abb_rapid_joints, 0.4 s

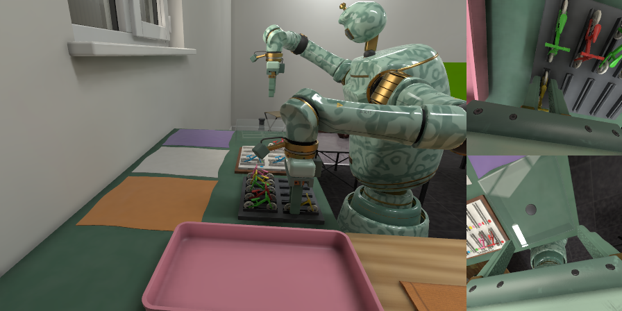R joints 139 25 -98 101 -97 110 -141, 494 -75 198, 0 0 -100, 0 -100 0, 110. L joints 131 100 -110 107 124 -114 51, 403 544 31, 1 0 -100, 9 -100 0, 16. Torso joints 149. Base. Camera 441 1092 346, 17 -92 -35, -98 -18 1
T_ROB_R: MoveAbsJ [139.1,24.6,-97.7,100.8,-97.5,110.0,-141.2], vmax, fine, tool0;
T_ROB_R: g_MoveTo 110.0;
T_ROB_L: MoveAbsJ [131.3,100.0,-110.1,107.2,124.4,-113.6,50.6], vmax, fine, tool0;
T_ROB_L: g_MoveTo 16.0;
Set_torso [149.4];
Set_base [0.0,0.0,0.0];

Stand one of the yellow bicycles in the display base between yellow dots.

T_ROB_L: MoveAbsJ [131.2,100.0,-109.9,107.3,124.6,-113.8,50.7], vmax, fine, tool0;
T_ROB_L: g_MoveTo 10.2;
Set_base [0.1,-0.1,0.0];
